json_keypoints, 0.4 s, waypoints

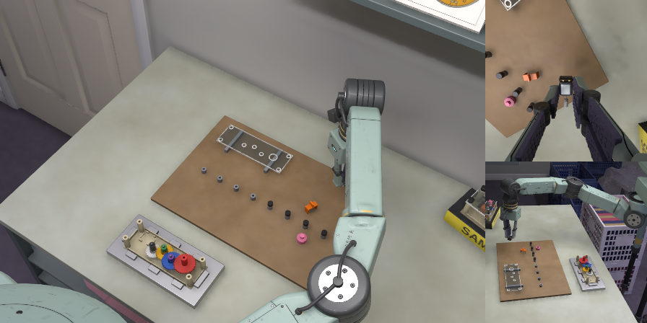R 863 55 101, 1 0 -100, 91 -42 0, 19. Base. Camera 148 -277 1148, 46 40 -80, 66 -75 1
{"arm": {"points": [862.4, 54.6, 221.0, 845.3, 63.1, 101.0, 880.9, 46.8, 101.1]}, "base": [0.0, 0.0, 0.000]}

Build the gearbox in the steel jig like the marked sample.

{"arm": {"points": [788.6, 104.9, 248.6, 779.0, 107.1, 128.6, 798.0, 101.1, 128.7]}, "base": [-0.2, 0.0, 0.000]}
